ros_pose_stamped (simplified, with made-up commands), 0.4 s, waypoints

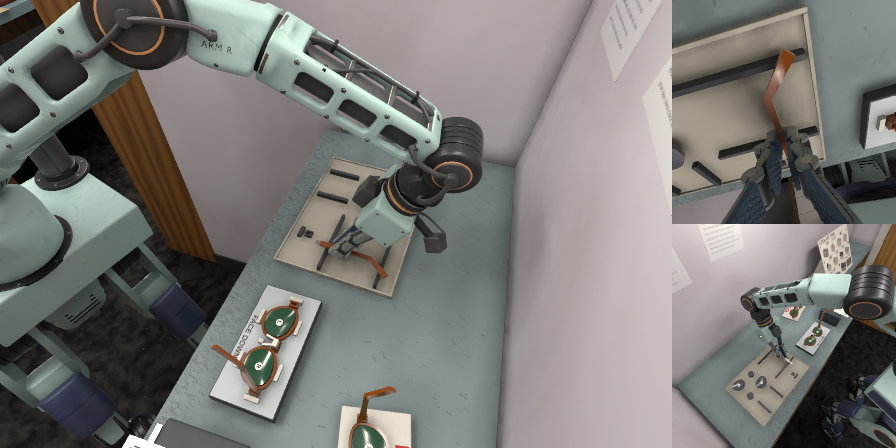R 411 327 922, -48 -12 -87, 24 -97 0, 7. Camera 638 -6 1460, -37 52 -77, 82 58 -1
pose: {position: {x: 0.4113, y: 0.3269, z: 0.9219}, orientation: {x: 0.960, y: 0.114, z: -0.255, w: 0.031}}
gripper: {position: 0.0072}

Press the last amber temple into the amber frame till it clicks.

pose: {position: {x: 0.4113, y: 0.3181, z: 0.9646}, orientation: {x: 0.973, y: -0.041, z: -0.159, w: 0.164}}
gripper: {position: 0.0003}
